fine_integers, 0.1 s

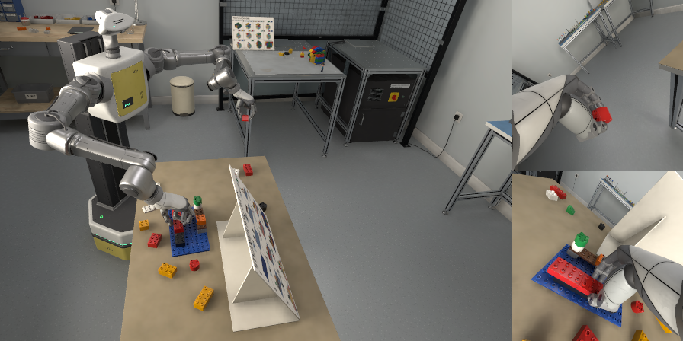R 695 -509 51, 0 1 -100, 81 59 1, 30, tips 15 27 134, 25 73 135, 7 73 135, -11 47 60. L 625 252 98, 0 0 -100, -92 -39 0, 25, tips 15 -29 133, 26 -70 135, 7 -70 135, -11 -47 60. Base. Camera 1192 -1179 884, -26 76 -59, 93 37 7
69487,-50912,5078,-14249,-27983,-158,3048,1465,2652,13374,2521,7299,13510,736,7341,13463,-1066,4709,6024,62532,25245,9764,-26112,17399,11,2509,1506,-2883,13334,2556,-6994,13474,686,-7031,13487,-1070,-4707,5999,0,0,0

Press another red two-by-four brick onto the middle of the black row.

69725,-49321,7838,-14242,-27999,-155,4417,1366,1959,13369,2521,8074,13510,730,8116,13460,-1066,4559,6424,62520,25267,9754,-26116,17398,1,994,907,-6984,11531,2251,-4850,12660,598,-5202,12655,-1068,-4640,6030,1,0,1
